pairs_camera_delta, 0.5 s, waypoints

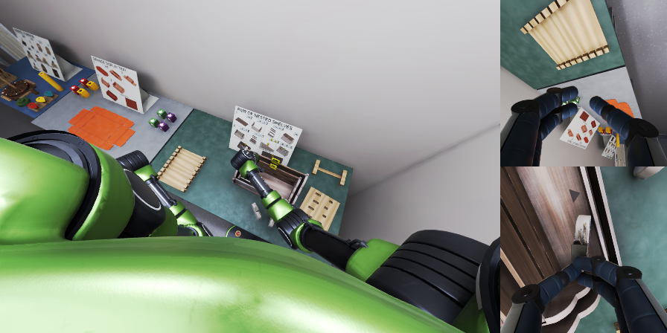R 7 20 950, -1 43 90, -65 68 -33, 0, tips 0 -12 144, 12 -3 140, -12 -2 142. L -501 3 775, -19 -10 98, -86 50 -11, 14, tips 0 16 145, 12 -16 147, -12 -15 147. Base. Camera 1021, 0 -42 -91

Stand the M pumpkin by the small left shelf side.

R: position x=-4 y=+5 z=-3 rotation rx=-0.2 ry=-0.6 rz=-0.6 thumb thumb_x=+0 thumb_y=+4 thumb_z=-1 index index_x=+0 index_y=+6 index_z=+5 middle middle_x=+0 middle_y=+4 middle_z=+3 | L: position x=+0 y=+0 z=+0 grip=+1 thumb thumb_x=+0 thumb_y=+0 thumb_z=+0 middle middle_x=+0 middle_y=+0 middle_z=+0 | base forward=+0 left=+0 turn_left=+0.0
